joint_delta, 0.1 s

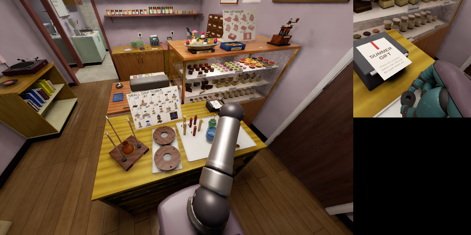R joints 40 68 -7 55 38 17 0, 652 -486 66, 38 19 -91, 44 -90 0, 13, tips 15 25 124, 16 63 126, 7 44 67, -10 40 60, -21 40 54. Torso joints 705. Base. Camera 21 126 774, 68 -22 -70, -30 -95 0

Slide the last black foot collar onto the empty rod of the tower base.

R461427472536463557495487t501509498i501491498m500500497r500500498l500500498 B500500500
